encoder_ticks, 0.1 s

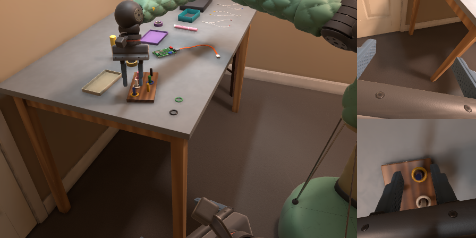R joints -48 96 49 106 -74 73 -38, 676 -583 67, 20 30 -93, 83 -55 0, 39. L joints 51 7 -18 88 76 -90 140, 890 -33 140, 9 -88 -47, -100 -9 -3, 110. Torso joints 461. Camera 1052 210 591, -45 -64 -62, -82 58 0
1502,3135,2609,3256,1208,2880,1613,39,2630,2132,1842,3053,2908,1025,3641,110,461

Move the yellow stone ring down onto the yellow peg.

1500,3134,2605,3255,1206,2874,1612,39,2631,2131,1842,3053,2908,1025,3641,110,461
